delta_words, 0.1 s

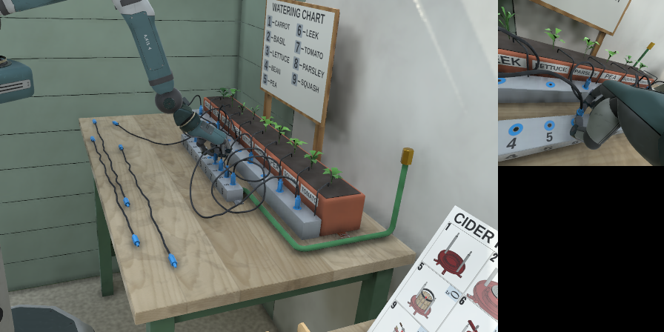R -66 551 1345, 10 94 33, 97 -2 -22, 2, tips 18 34 107, 19 58 108, 7 45 62. Base. Camera 1427, 2 39 92, 100 -6 0

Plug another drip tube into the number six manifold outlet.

R right 1 up 6 away 2 tipaway 0 close 2t501509495i501491495m500500500 B500500500
